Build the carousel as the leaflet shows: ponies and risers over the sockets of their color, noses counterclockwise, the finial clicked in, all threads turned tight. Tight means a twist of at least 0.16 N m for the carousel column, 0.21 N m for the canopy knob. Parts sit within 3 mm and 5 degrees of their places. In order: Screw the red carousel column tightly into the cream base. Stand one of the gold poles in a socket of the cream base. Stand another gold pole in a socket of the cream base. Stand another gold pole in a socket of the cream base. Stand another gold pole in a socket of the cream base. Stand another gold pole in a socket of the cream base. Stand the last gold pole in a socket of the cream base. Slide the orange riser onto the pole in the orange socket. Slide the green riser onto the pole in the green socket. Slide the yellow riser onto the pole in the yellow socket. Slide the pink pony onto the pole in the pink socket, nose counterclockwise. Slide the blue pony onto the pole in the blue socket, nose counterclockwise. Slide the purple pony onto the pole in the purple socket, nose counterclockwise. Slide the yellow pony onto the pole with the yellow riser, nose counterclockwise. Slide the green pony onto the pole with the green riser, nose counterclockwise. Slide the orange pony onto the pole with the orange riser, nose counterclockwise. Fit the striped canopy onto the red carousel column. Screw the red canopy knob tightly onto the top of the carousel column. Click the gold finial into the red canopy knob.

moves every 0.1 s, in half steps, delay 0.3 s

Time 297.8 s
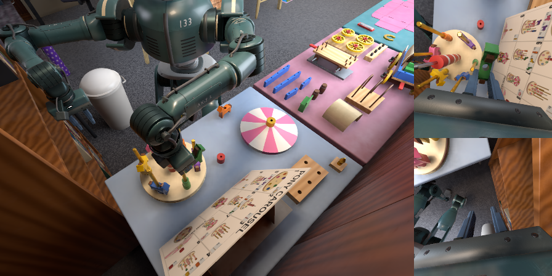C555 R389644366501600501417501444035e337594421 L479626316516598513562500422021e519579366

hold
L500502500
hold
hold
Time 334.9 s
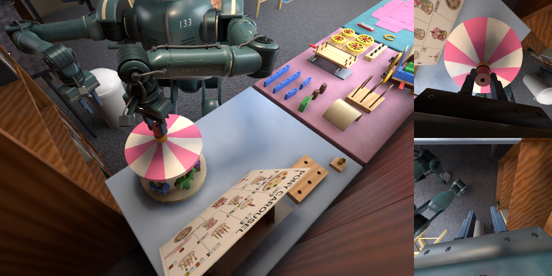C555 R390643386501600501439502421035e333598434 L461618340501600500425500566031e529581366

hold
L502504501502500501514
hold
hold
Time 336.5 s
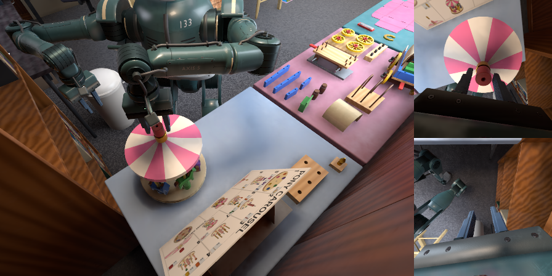C555 R391643386501600501439502421035e333598434 L461618340500600501405501467045e529577367

L500500500500382500500
L500500500500382500500
L500500500500382500500e500482507
L500500500500382500500
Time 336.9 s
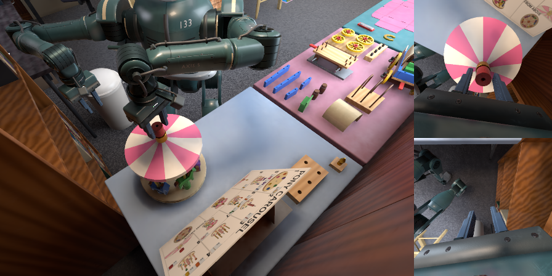C555 R391643386501600501439502421035e333598434 L461618340500600501462501407045e529573368

L500500500500384500500
L500500500500384500500e498480509
L500500500500382500500
L499498502500382500500e497478510
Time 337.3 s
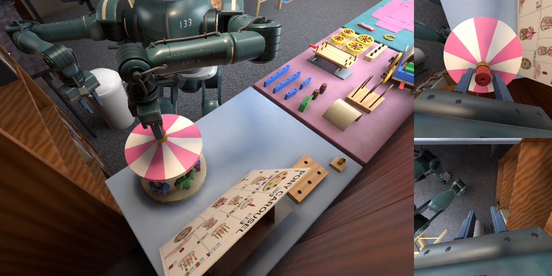C555 R391643386501600501439502421035e333598434 L461618340500600501545500410045e529570370

L500500500500382500500
L500500500500382500500e496476512
L500502500500382500500
L500500500500382500500e495476514
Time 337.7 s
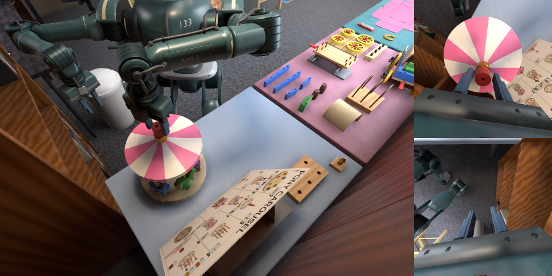C555 R391643386501600501439502421035e333598434 L461618340500600501596500474045e529566372

L500500500500382500500
L500498500500384500500e494474515
L500500500500382500500
L500500500500382500500
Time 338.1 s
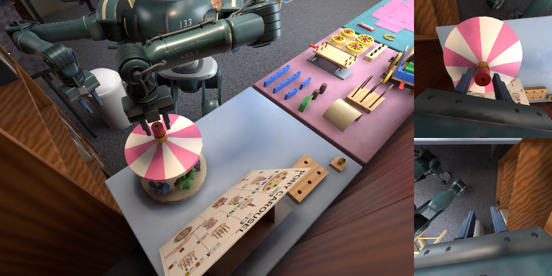C555 R391643386501600501439502421035e333599434 L461618340500600501583499555045e527561374

L499500502500382500500e490474517
L500500500500392500460
L500500500500430500460
L500500500500472500460
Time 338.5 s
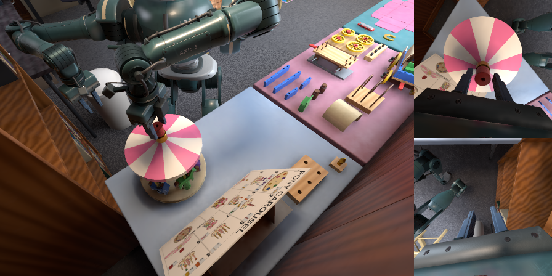C555 R391643386501600501439502421035e333598434 L461618340500600501514499599045e525556377

hold
hold
hold
L500500500500548500500e505508496
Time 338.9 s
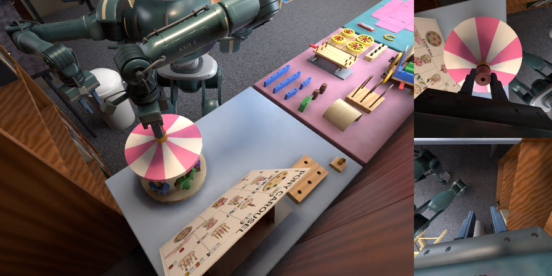C555 R391643386501600501439502421035e333598434 L461618340500600501472499596031e525554378

L500500500500594500500
L500500500500616500500
L500500500500618500500e511522486
L499500502500618500500
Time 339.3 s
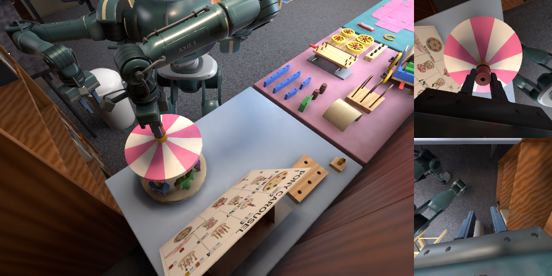C555 R391643386501600501439502421035e333599434 L461618340500600501504499600031e525556377

L499500502500618500500
L499500502502618501500e510524487
L499500502502618501500
L499500502502618501500e507520490
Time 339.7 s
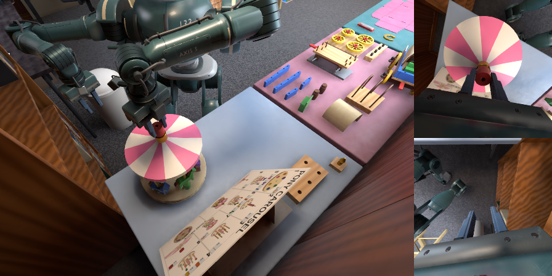C555 R391643386501600501439502421035e333598434 L461618340501600501578499563031e527561374

L499500502502618501500
L500500503500618500500
L500500503502618501500e504520491
L500500503502618501500
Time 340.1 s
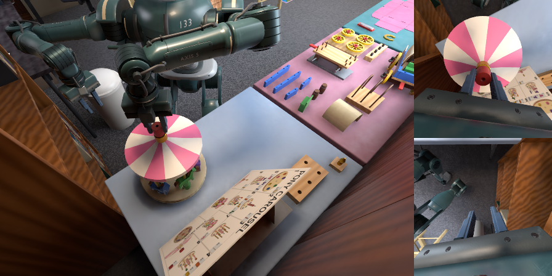C555 R391643386501600501439502421035e333598434 L461618340501600501599500484031e528566372

L500500503500618500500
L500500503502618501500e503518492
L502500501502618501500
L502500501500618500500
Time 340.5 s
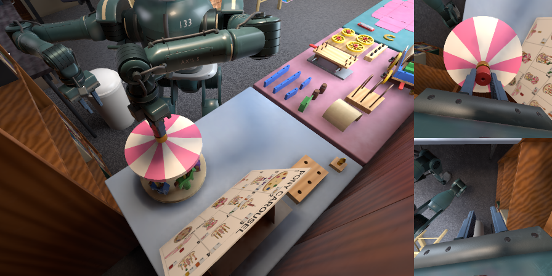C555 R390643386501600501439502421035e333598434 L461618340500600500553500415031e529570370

L502500501500618500500e499514494
L502500501500618500500
L502500501501616498500
L502500501501618498500e501516496
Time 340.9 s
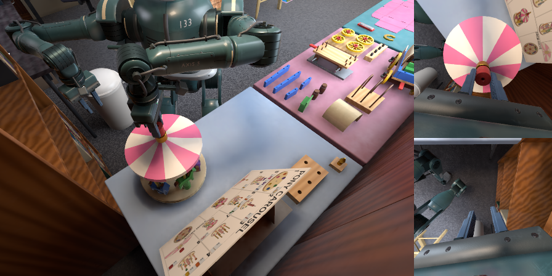C555 R391643386501600501439502421035e333598434 L461618340500600500471500404031e530574368

L502500501500618500500
L502500501500618500500e498510496
L502500501501618498500
L502500501500618500500
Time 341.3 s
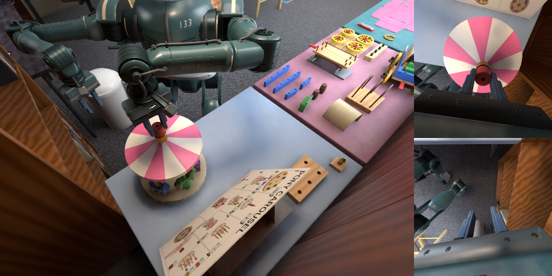C555 R390643386501600501439502421035e333598434 L461618340500600500409500458031e530577367

L503500500500618500500e498510496
L503500500500618500500
L502500501500610500500
L500500500500570500500
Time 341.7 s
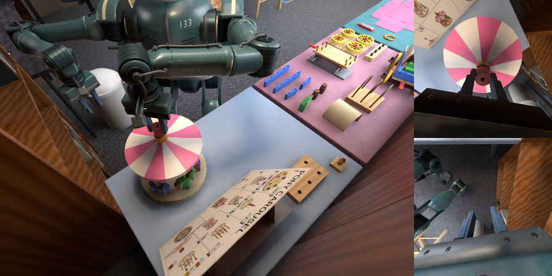C555 R390643386501600501439502421035e333598434 L461618340500600501408499540031e529580366

L500500500500528500500
hold
hold
L502500501500500500514
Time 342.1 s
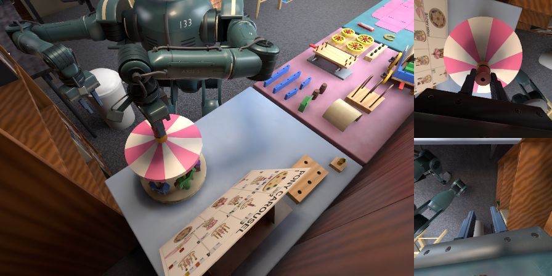C555 R391643386501600501439502421035e333598434 L461618340500600501441499580031e529582366

hold
hold
hold
L498500499500492500500
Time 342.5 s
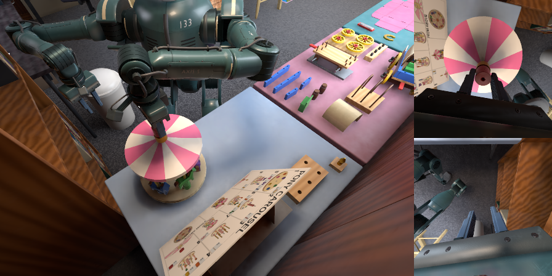C555 R391643386501600501439502421035e333598434 L461618340500600501441499581038e529582366

L500500500500452500500e499490502
L500500500500410500500
L501498498500388500500e502484504
L500500500500382500500
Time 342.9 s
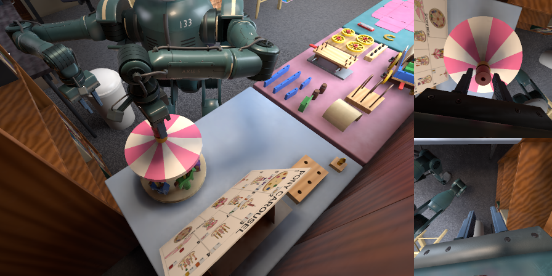C555 R391643386501600501439502421035e333598434 L461618340500600501431499572045e529581366

L500500500500382500500
L500500500500382500500e498486503
L500500500500382500500
L500500500500382500500e501482506
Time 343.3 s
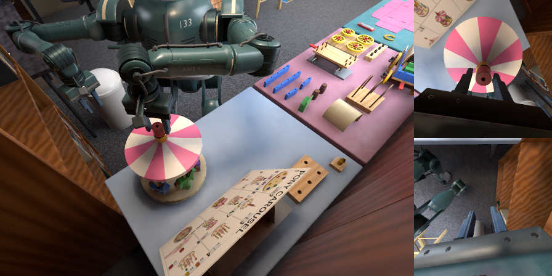C555 R391643386501600501439502421035e333598434 L461618340500600501400500509045e529579367

L500500500501382498500
L500500500500382500500
L499500502500382500500e501484506
L500500500500382500500
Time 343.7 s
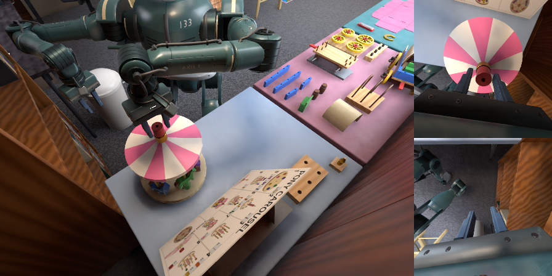C555 R391643386501600501439502421035e333598434 L461618340500600501435501424045e530575368

L500500500500382500500e500482507
L500500500500382500500
L500498500500382500500e498478509
L500500500500382500500
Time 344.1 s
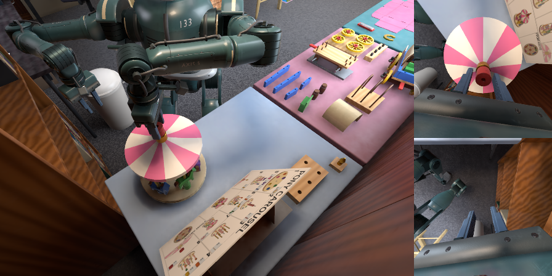C555 R391643386501600501439502421035e333598434 L461618340500600501514501401045e530572369

L500500500500382500500e496478509
L500500500500384500500
L500498500500382500500
L499500502500382500500e497478510
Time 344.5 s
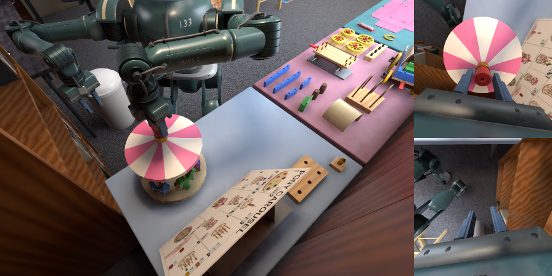C555 R391643386501600501439502421035e333598434 L461618340501600501584500445045e529568371

L500500500500382500500
L500500500500384500500e495476514
L500502500500384500500
L500500500500382500500e494474515
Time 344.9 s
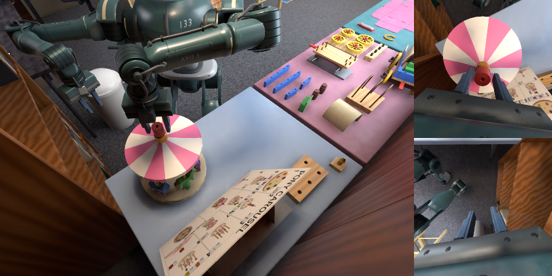C555 R391643386501600501439502421035e333598434 L461618340501600501596499527045e528564373

L500500500500382500500
L500498500498382499500
L499500502498382499500e490474517
L499500502500390500460
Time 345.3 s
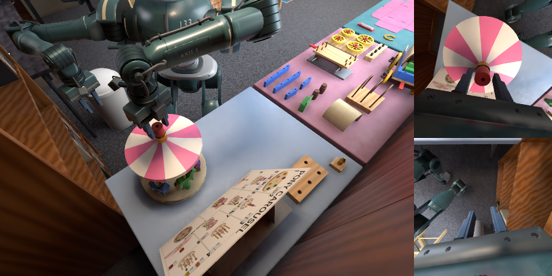C555 R391643386501600501439502421035e333598434 L461618340500600501544499590045e527559375

L500500500500430500460
L500500497500472500460
L500500500500496500465
hold
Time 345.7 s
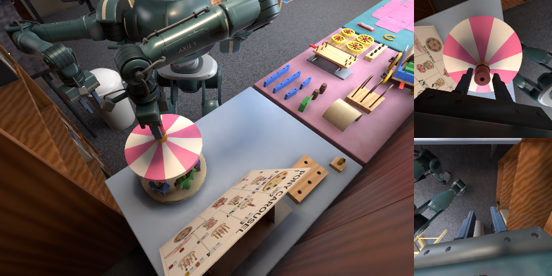C555 R391643386501600501439502421035e333598434 L461618340500600501474499597035e525555378

hold
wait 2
L500500500500548500500e504506495
L500500500500594500500
L500500500500616500500
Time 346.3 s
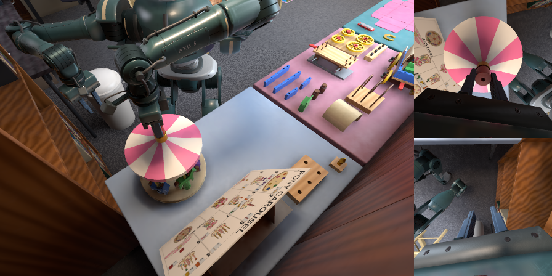C555 R391643386501600501439502421035e333598434 L461618340500600501472499596031e525555378

L500500500500616500500e511524486
L500500500502618501500
L499500502502618501500
L500500500502618501500e507522488
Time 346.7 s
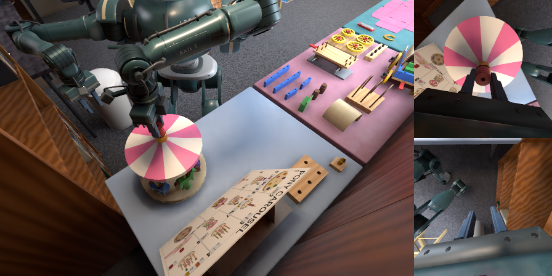C555 R391643386501600501439502421035e333598434 L461618340501600501535499594031e527559375

L500500500500618500500
L499500502500618500500
L499500502500618500500e504520491
L499500502500618500500
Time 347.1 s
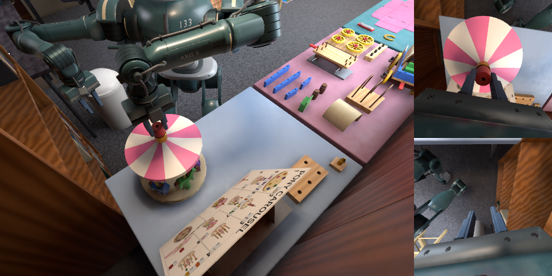C555 R391643386501600501439502421035e333598434 L461618339500600501593499536031e528564372

L499500502500618500500
L500500500502616501500e503518492
L502500501502618501500
L500500503500618500500
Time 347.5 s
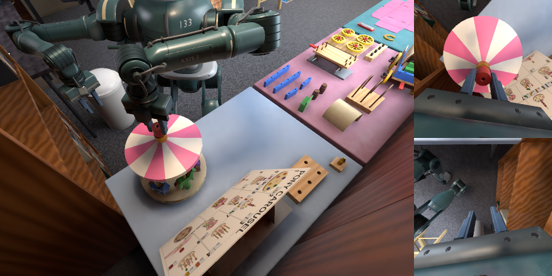C555 R391643386501600501439502421035e333598434 L461618340500600500589500454031e529569370

L502500501500618500500e500518493
L502500501500618500500
L502500501500618500500e499514494
L502500501500618500500
